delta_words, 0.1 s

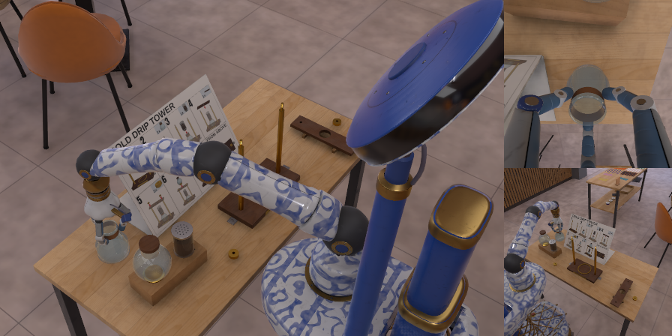R -366 1340 1072, 1 100 0, -92 1 -39, 50, tips 0 -34 147, 28 16 147, -28 16 147. Base. Camera 1435, 1 71 70, 100 -1 0

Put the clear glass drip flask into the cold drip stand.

R right 0 close 12t500507497i490494496m511494496 B500500500
